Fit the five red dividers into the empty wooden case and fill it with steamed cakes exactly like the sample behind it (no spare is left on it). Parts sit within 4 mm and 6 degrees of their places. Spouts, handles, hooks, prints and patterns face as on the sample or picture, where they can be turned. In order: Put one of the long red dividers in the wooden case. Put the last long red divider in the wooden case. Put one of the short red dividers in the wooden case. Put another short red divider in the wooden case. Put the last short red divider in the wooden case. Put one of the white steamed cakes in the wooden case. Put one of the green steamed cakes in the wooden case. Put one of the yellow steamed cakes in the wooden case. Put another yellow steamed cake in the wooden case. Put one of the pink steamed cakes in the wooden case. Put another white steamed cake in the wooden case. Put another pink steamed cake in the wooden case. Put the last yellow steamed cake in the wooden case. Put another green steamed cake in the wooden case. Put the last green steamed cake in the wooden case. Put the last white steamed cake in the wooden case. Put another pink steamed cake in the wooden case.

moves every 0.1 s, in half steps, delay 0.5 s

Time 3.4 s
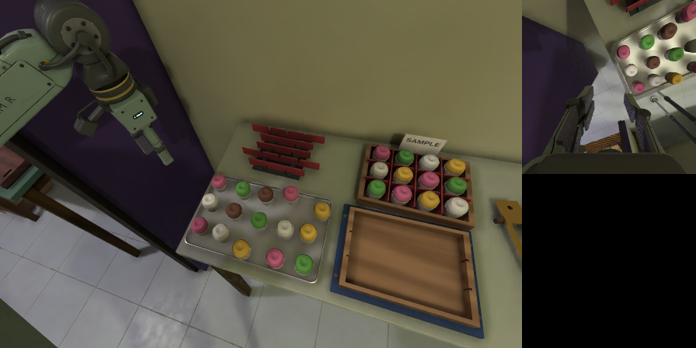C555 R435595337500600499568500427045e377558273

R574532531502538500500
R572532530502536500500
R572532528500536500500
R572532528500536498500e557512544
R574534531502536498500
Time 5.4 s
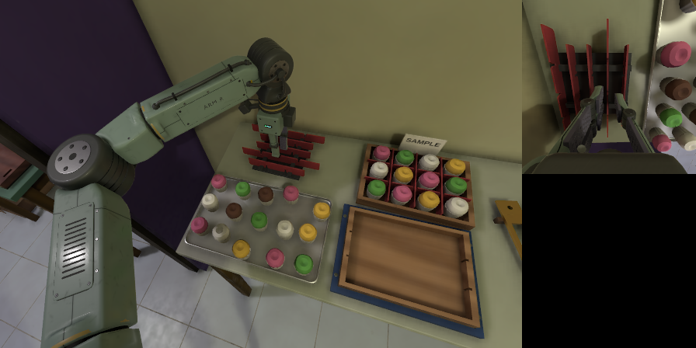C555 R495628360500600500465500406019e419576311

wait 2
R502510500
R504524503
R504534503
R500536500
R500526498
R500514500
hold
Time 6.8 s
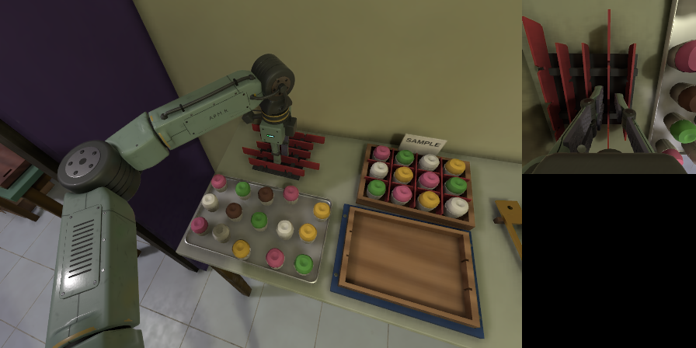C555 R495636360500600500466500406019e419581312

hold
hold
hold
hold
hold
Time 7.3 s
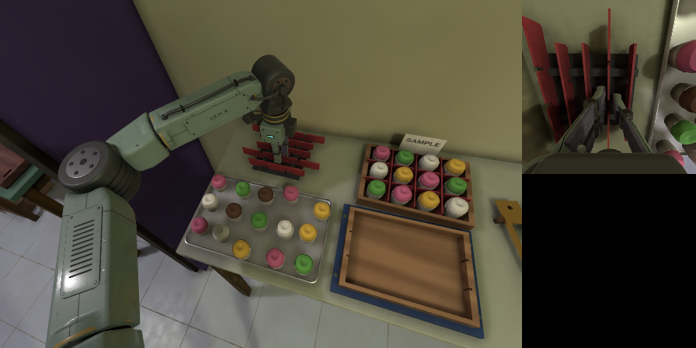C555 R495637360500600500466500406008e419581312

hold
R500488500
R500474500
R500452498e502470498
R505438493e506464499
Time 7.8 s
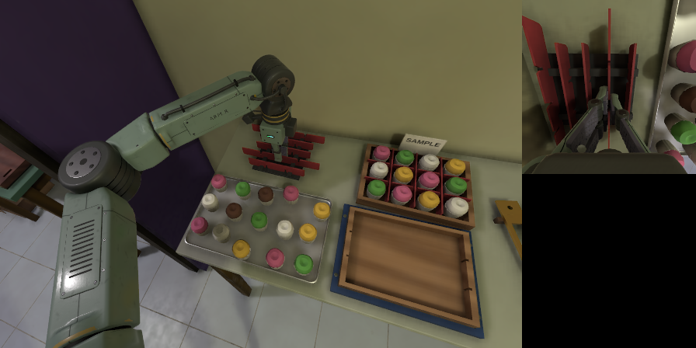C555 R495637360500600500466500406002e419581312

R523434471e510466500
R544444446e514470500
R557464428e520478503
R564484420500498502500e527486507
R565496416e529488507
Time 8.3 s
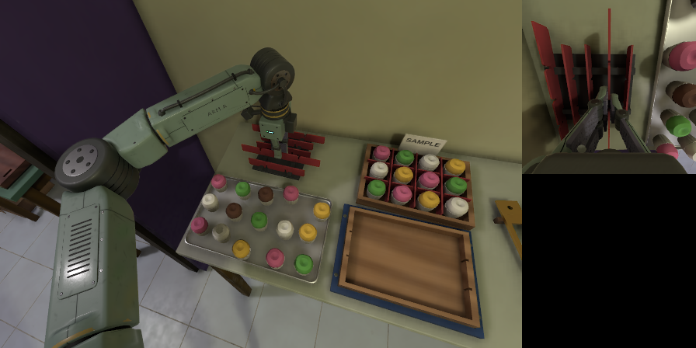C555 R495631360500600500466500406002e419578312

R567500414e533490508
R567500416500500500500
R567500418500498502500
R567500416
R567500416e556490507
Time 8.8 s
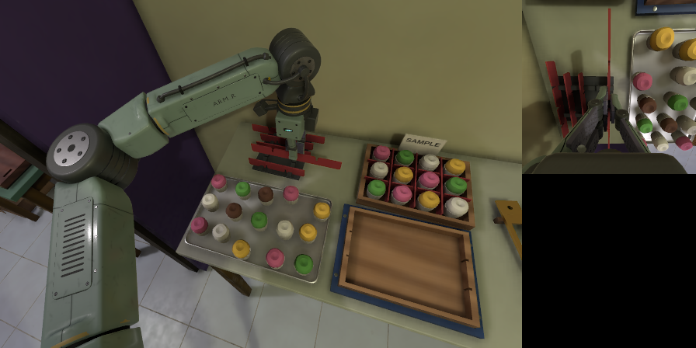C555 R506619346499600501466500406002e424571312

R565500416500500500500e562486504
R565500418e566488503
R567500416500498500500e573488500
R567500416500498502500e578490497
R565504416e580492493
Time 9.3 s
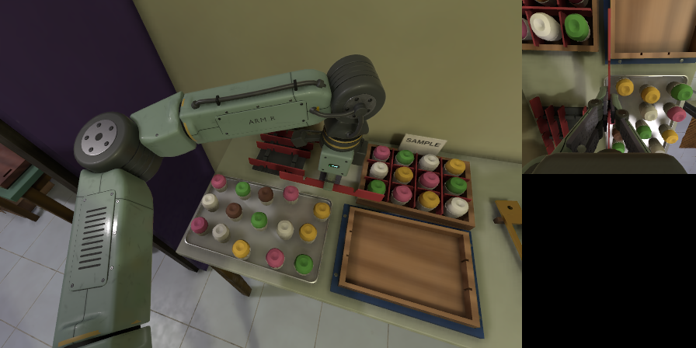C555 R524619322497600501467500405002e436569315

R565508418
R559522427500498500500
R548536441
R528538464
R510532488
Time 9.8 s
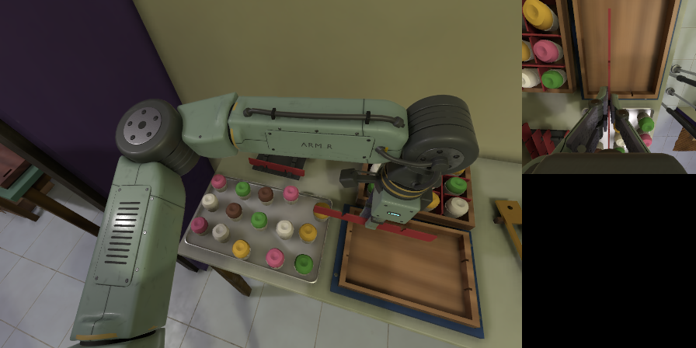C555 R542619299496600501468500405002e455565315

R500518498
R500508500
hold
hold
hold
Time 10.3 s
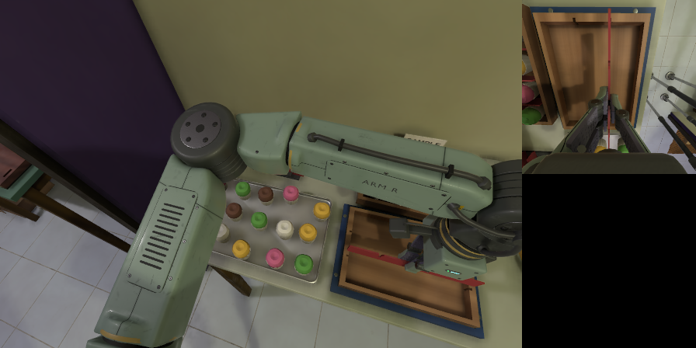C555 R555626282495600502469500405002e473567312

R500502500
R504506501502500502500e509490495
R506508499e511494496
R504510499502500502500
R500510500
R500510500500500498500
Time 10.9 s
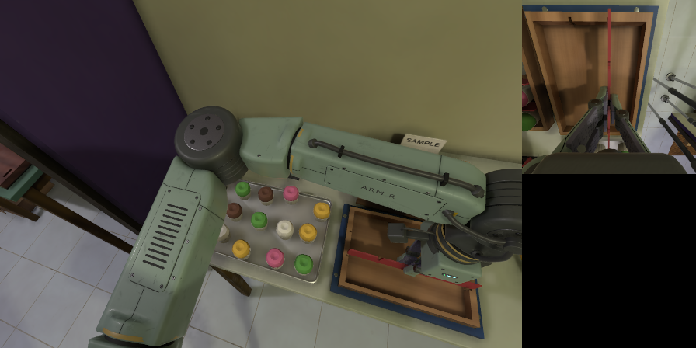C555 R555628281496600501469500405002e473569312

R500512500501500496500
R500512502
R500512502
R498512500498500498500
R498510500497500495500
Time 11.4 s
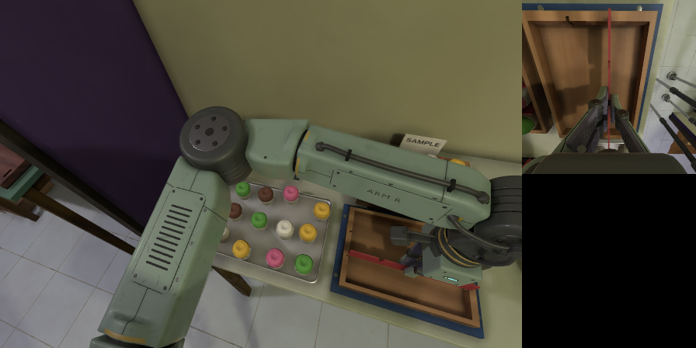C555 R556631281494600502469501405002e475569312

R498510500497500495500
R500510500497500495500
R500512502499500496500
R500512502
R500510500
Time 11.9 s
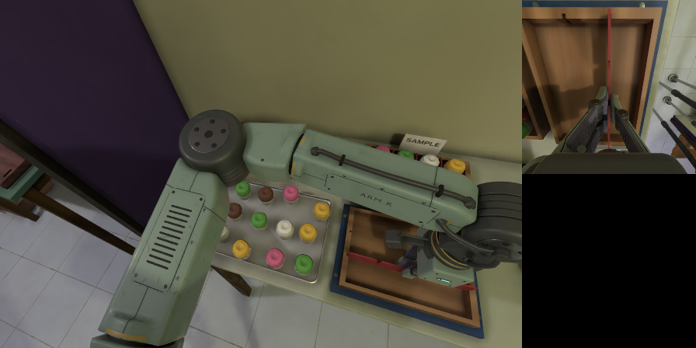C555 R556634281497600502469501405002e474571313

R500500500
hold
hold
hold
hold
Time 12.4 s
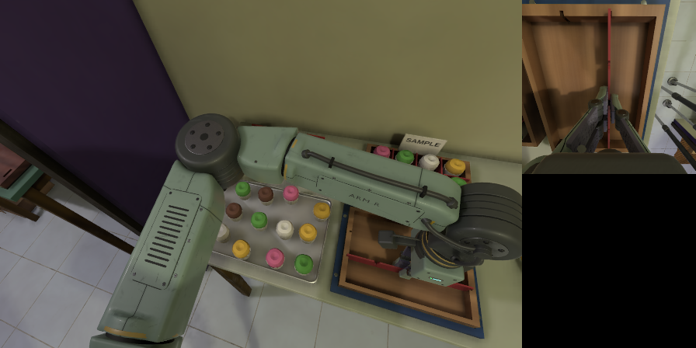C555 R556636282500600500469500405002e471574314

hold
R500500498500500500512
hold
hold
hold
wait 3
